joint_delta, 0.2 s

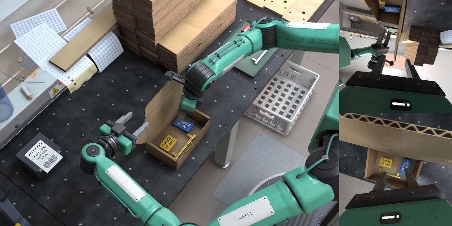R joints 66 3 -71 90 54 -94 61, 572 135 1003, 24 16 -96, 30 -95 -8, 52. L joints 63 51 -59 70 145 -83 95, 648 289 1103, -11 -96 -26, 99 -11 0, 56. Torso joints 702. Base. Camera 168 876 2308, 28 -46 -84, -87 -50 -2

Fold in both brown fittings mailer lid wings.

R499553511562523522418498 B500500500
